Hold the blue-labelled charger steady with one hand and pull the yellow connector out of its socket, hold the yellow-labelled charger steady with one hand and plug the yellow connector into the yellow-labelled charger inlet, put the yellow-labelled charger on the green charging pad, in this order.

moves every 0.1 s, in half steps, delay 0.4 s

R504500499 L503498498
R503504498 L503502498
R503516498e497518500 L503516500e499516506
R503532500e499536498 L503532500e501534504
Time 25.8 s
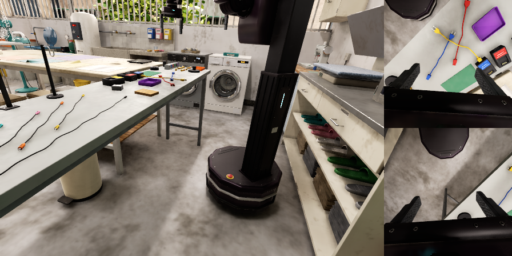C525 R566482598500600500411500455110e638399622 L469492570500600500411500455110e486417498

R503544500e497546500 L503544498e500544503
R502550499e495546504 L502550499e497546502
R503550498e495544504 L503548498e497544502
R504542499e497542502 L503540498e500540503
R504538499e498542501 L504538499e500538503
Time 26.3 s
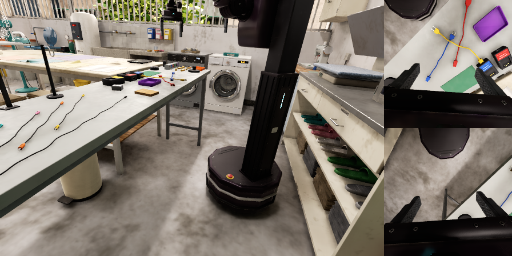C525 R566489598500600500411500455110e638406622 L469499570500600500411500455110e486423498

R503538498e497540500 L504538499e501538504
R502534499e498538497 L502534499e501538504
R502524499e501532494 L502522499e502532503
hold
hold
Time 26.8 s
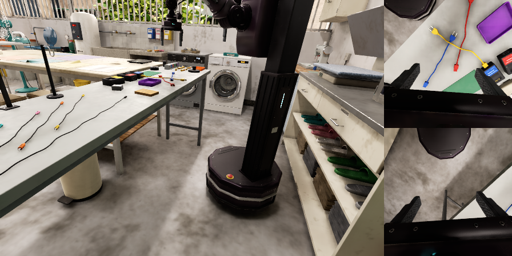C525 R567501597500600500411500455110e637418623 L469512569500600500411500455110e485435498

R504498499
hold
hold
R490498497496512498495e490496493 L489504498500514500500e507486510
R477496492490526497486e478492487 L473510498498530501494e514470519
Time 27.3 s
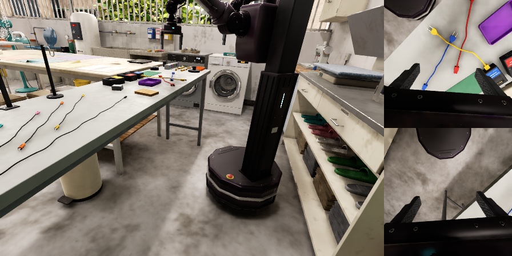C525 R566504597500600500411500455110e638422622 L469515569500600500411500455110e486439498

R460492490485540496500e465504497 L458518497497548500500e523454533
R447490490479552496476 L445522497497562500490e526446548
R440490490476560495500 L436524495497568500500e517462552
R436490488474562499490 L435524497496570501487
R434488485475562504500 L435526497497572502500
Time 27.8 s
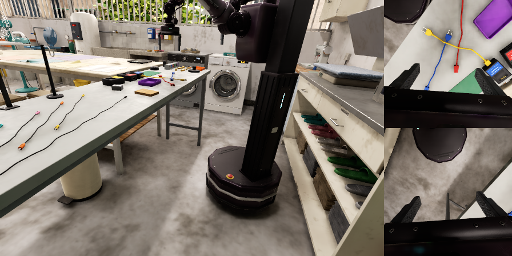C525 R561503596502600493404500472097e634421621 L463517569500600499403500475110e489433501

R433488488478562507490 L435524497497572502496e483512540
R433488488477562510500 L436524495497572502500e482516539
R432488489477562512490 L435526497498572504496e483518538
R431486492479562516500 L435524497498572504500e486516538
R430486493480562517490 L435524497498572504496
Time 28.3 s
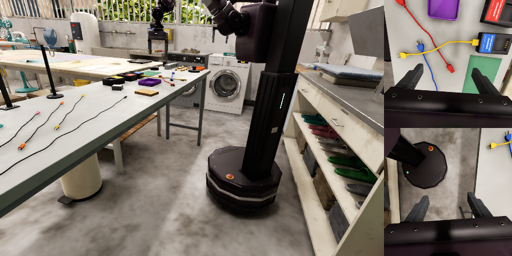C525 R542501593491595471405500530066e625432628 L444525569498600495409501541093e489429514

R431486495482562519500 L435524497499572506500e485522534
R432486496486560521493 L433526498499572506496e480530527
R442486496490550520500 L435526497499570506500
R453488498492542516500 L439524499500568507500
R469492499496532511500 L447520500502560506500
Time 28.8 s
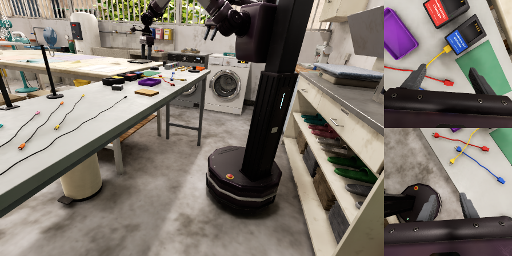C525 R522497591460586467438501578046e623445635 L425532568492600496456500590085e486433523

R480494497499520508500 L454516499501550504497
R492496499499510506500 L467510500501536504500
R500498500500502503497 L480506500500524503500
L493500500501512502500
L502498499
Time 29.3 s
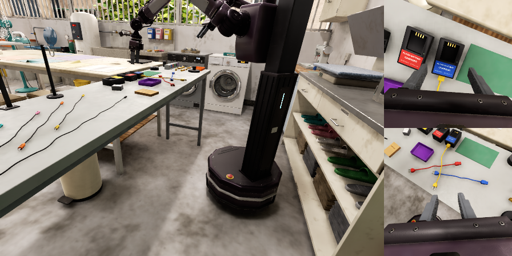C525 R510495591440577480470500595039e620448636 L408539568487599502514500599078e482439530

hold
L503498498500500500500
hold
hold
hold
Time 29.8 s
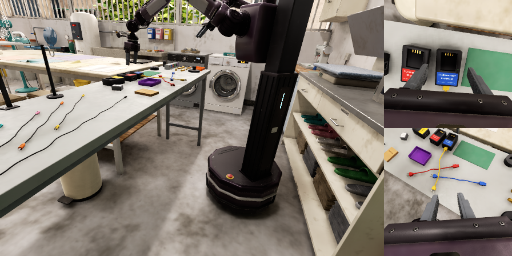C525 R510495591439577481470500596036e620448636 L405540568487599504526500597078e481441530

hold
hold
L506496498
R506498498 L506494498
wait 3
L503520500500500500497
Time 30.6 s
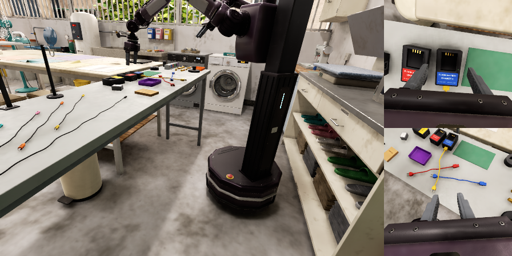C525 R509495591439577481470500596036e620448636 L406540568487599503526500597078e481441530

L501546502500500500497
L500564503
L498566501
L502554499
L503536498
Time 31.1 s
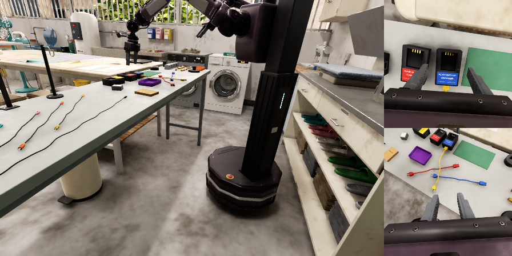C525 R510495591439577481470500596036e620448636 L406543568487599503526500597078e480444531

L504516499
hold
hold
L503496500501500502476
hold
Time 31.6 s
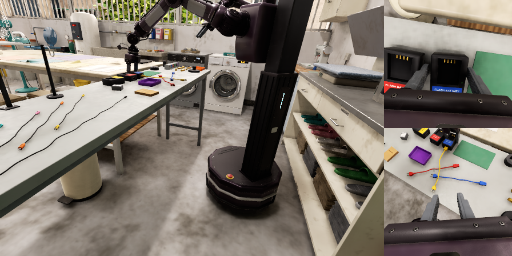C525 R510495591439577481470500596036e620448636 L405558568487599503526500597075e477451533

L503496498500500500500
hold
hold
hold
hold
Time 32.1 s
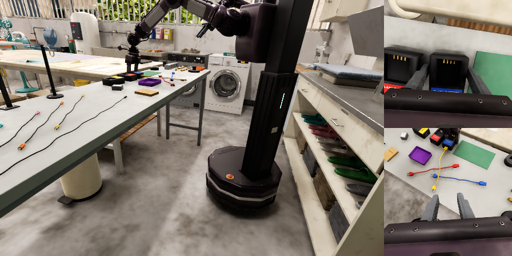C525 R510495591439577481470500596036e620448636 L405558569486599504526500597075e477451533

hold
L502474499
L504446499
L512412499
L521388494
L533378490
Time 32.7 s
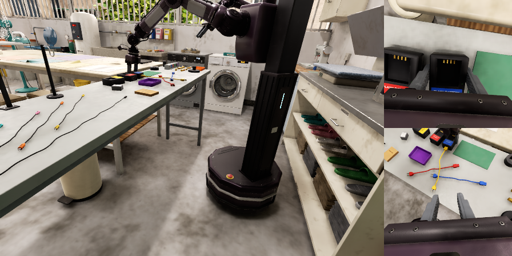C525 R510495591439577481470500596036e620448636 L405557568487599504526500597065e477450533

L544380489e538438471
L556388491499496498500e531452459
L567396492499494498500e523468448
L585414503499488498500e518482444
L605436513499482498500e511494449
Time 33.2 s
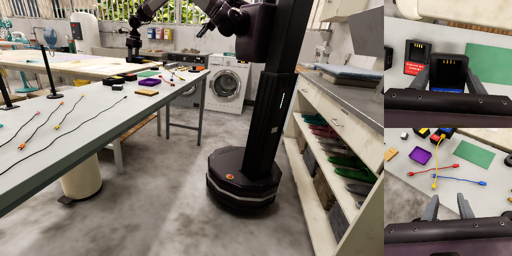C525 R510495591439577481470500596036e620448636 L411529567486599504526500597065e486433525

L617460522499476498500e509496463
L622478528499472498500e513490480
L621490531499470498500e516484495
L623494533499470498500e512486503
L623496533500470497500e507490510
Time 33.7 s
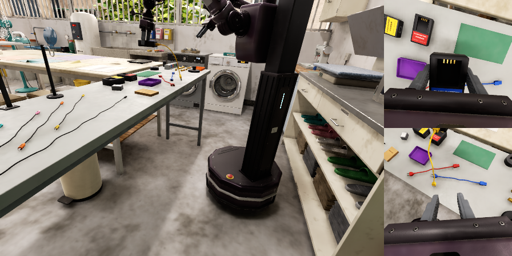C525 R510495591439577481470500595036e620448636 L435509569485599502512500599065e492427508

L619496531500470497500
L605496526499474498500
L588498524500478500500
L566498518502484499500
L546498511500490497500
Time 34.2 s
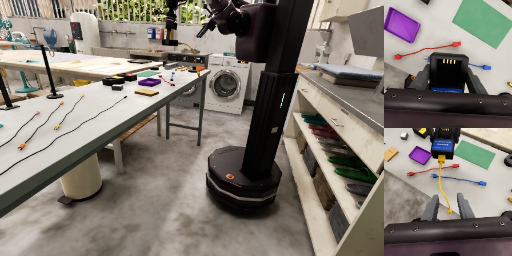C525 R510495591439577481470500596036e620448636 L467507578486599498484500599065e495423508

L526498505500494497500
hold
hold
hold
hold
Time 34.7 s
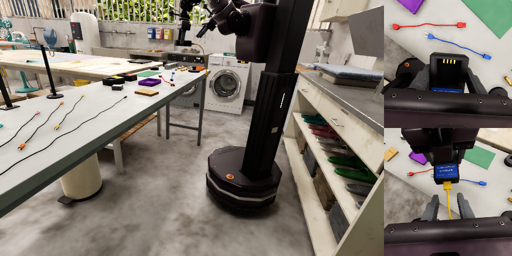C525 R510495591439577481470500596036e620448636 L482507582486599496471500596065e497422512

hold
hold
hold
hold
hold
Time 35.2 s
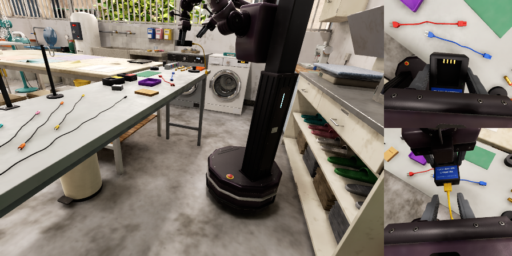C525 R510495591439577481470500596036e620448636 L482507582487599496471500596065e497422512

hold
hold
hold
hold
hold
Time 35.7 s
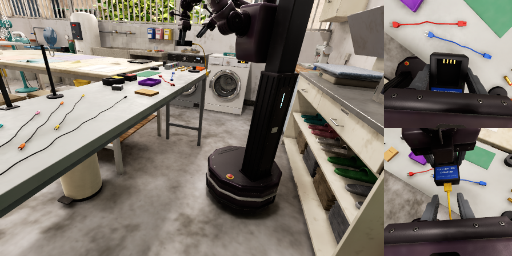C525 R510495591439577481470500596036e620448636 L482507582487599496471500596065e497422512

hold
hold
hold
hold
hold
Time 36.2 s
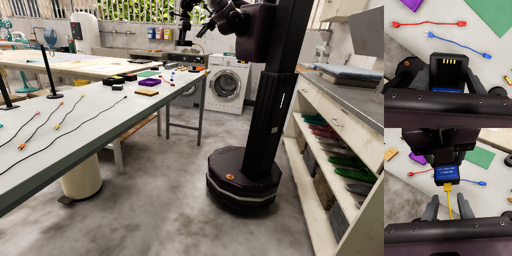C525 R510495591439577481470500596036e620448636 L482507582487599496471500596065e497422512

hold
hold
hold
hold
hold
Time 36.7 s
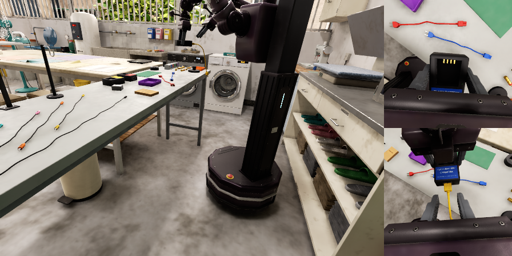C525 R510495591439577481470500596036e620448636 L482507582487599496471500596065e497422512

hold
hold
hold
hold
hold
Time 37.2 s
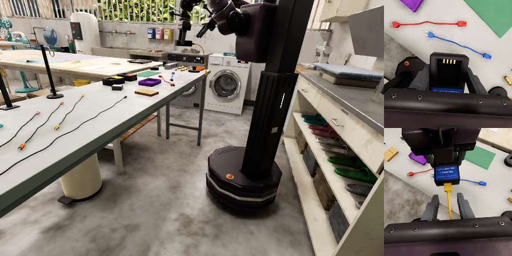C525 R510495591439577481470500596036e620448636 L482507582487599496471500596065e497422512

hold
hold
R494512495500500500497
R480528490
R472538489
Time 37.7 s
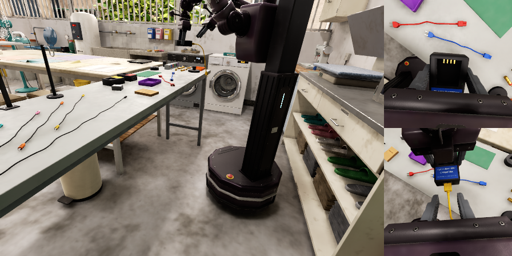C525 R510495591439577481470500596036e620448636 L482507582487599496471500596065e497422512

R469542489501498502500
R477534490
R487524492
R495510496
hold
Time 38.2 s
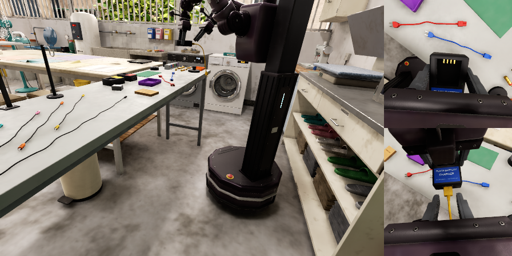C525 R504503589439577481470500595033e614452634 L482507582487599496471500596065e497422512

hold
R504498499500500500468
hold
hold
hold
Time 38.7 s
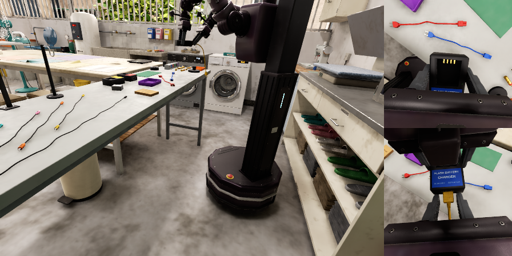C525 R501506588439577481470500595033e611453634 L483507582487599496471500596065e497422512

hold
hold
hold
hold
R507498500 L502496499
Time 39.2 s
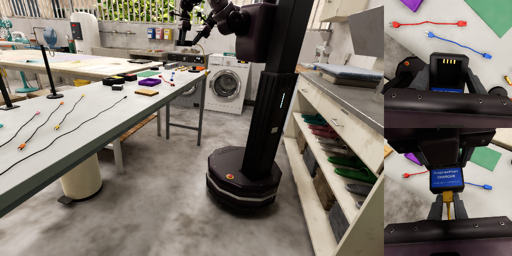C525 R501506588439577481470500595019e611453634 L483507582487599496471500596065e497422512

R511498502502500499500 L499496498500500503500
R517498502500500497500 L496496498
R520500503 L495496496
R524500505502500496500 L491496494499498506500
R528500507 L489496496
R532500509
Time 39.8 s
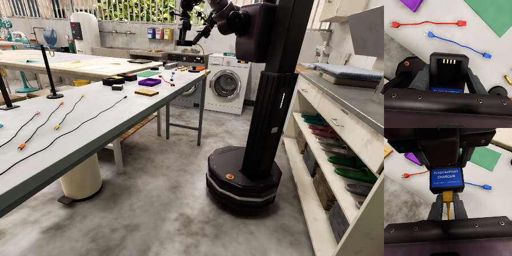C525 R502506588439577481470500595019e612453634 L483507583487599496472500596065e497422512

R528500507 L499498498
R516498505498500501500 L507498500
R511498502 L510500500500500497500
R510498500
R510500500500500503500 L507498500500500497500
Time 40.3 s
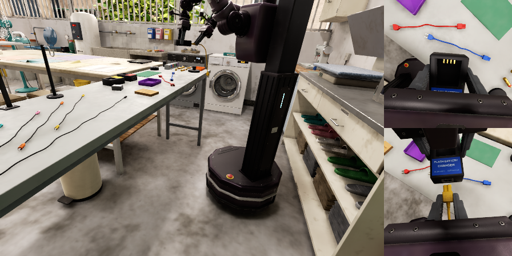C525 R507506590440578481470500595019e616453636 L481507582485599495471500596065e497421512

hold
R506498501 L504498499
hold
hold
hold
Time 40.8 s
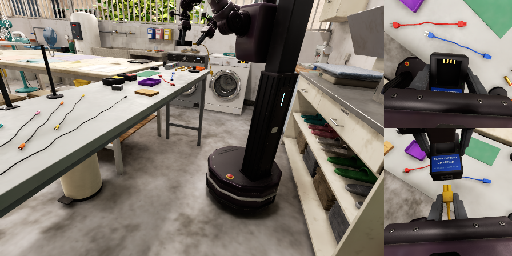C525 R509506590439576481470500595019e618454638 L483507582487599496471500596065e497422512

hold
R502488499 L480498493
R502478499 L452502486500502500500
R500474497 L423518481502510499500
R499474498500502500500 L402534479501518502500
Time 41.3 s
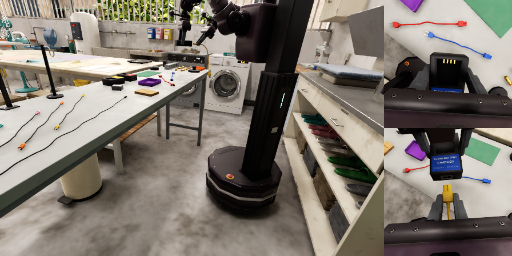C525 R509506590439577481470500595019e618454638 L482507582487599496471500596065e497422512

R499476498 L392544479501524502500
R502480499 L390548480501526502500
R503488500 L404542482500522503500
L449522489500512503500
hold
